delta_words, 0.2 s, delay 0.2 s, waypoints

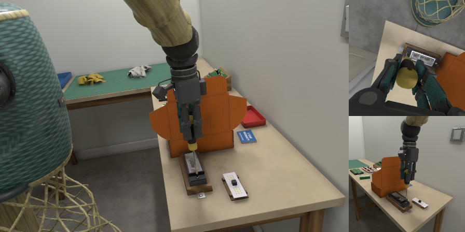R 3 339 638, 1 100 2, -17 -2 98, 31. Camera 549, -5 42 91, 99 12 0

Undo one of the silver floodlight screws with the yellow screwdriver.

R right 3 down 2 near 1 tipnear 1 ccw 32 close 9
